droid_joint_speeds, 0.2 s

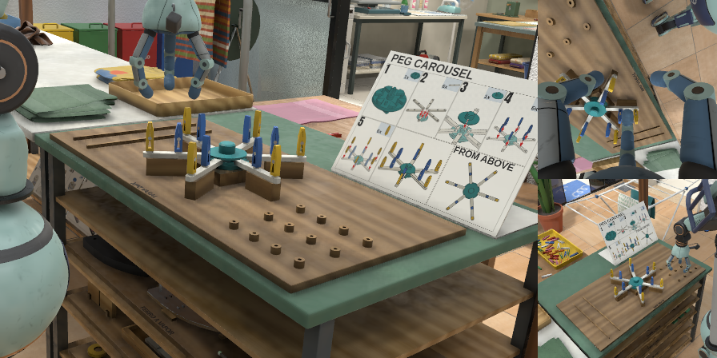R joints -4 -12 133 0 51 -116, 282 22 1075, 2 0 -100, -51 86 -1, 66, tips 0 -41 146, 35 20 147, -35 20 147. Torso joints 285. Base. Camera -295 -907 1302, 62 71 -32, 77 -63 8

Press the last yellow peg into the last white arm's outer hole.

[0.27, -0.56, 0.24, 0.05, 0.32, -0.30, 0.53, 0.000, 0.000, 0.000, 0.000, 0.000, 0.000, 0.000, 0.000, 0.000, 0.000, 0.000, 0.000, 0.00]
